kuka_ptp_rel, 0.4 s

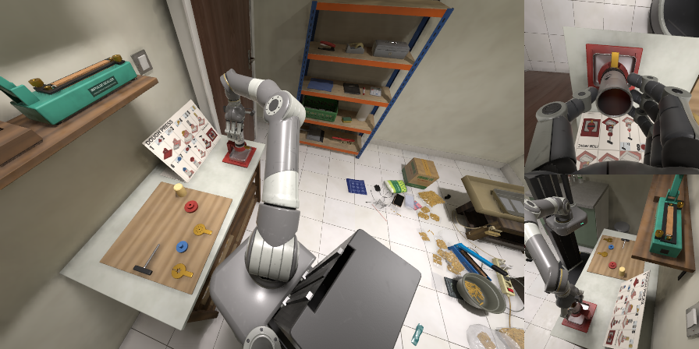R joints 57 60 53 62 -73 92 -156, 656 -366 990, 0 0 -100, -48 88 0, 52, tips 0 -35 175, 30 34 178, 0 40 178, -30 34 178. Torso joints 765. Base. Camera -7 103 1628, 44 -43 -79, -71 -71 0

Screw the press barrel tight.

PTP_REL {A1 -4.73, A2 -4.46, A3 -12.48, A4 0.00, A5 13.10, A6 -4.43, A7 30.49}
GRIP(34.8)
SET_thumb({thumb_x 0.0, thumb_y 12.2, thumb_z -2.4})
SET_index({index_x 0.0, index_y -8.5, index_z -1.1})
SET_middle({middle_x 0.0, middle_y -8.5, middle_z -0.9})
SET_ring({ring_x 0.0, ring_y -8.7, ring_z -0.8})
